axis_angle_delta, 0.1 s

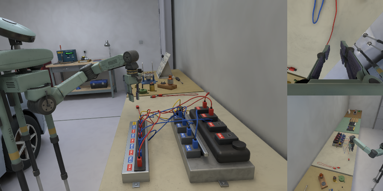R 678 244 113, -2 2 -100, -66 -75 0, 31. Base. Camera 1058 -774 447, -29 91 -29, 96 28 -8

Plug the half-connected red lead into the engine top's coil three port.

position: -0.8 4.0 -0.6; rotation: 0.50 0.43 -0.76 9.9
base: 0.0 0.0 0.0
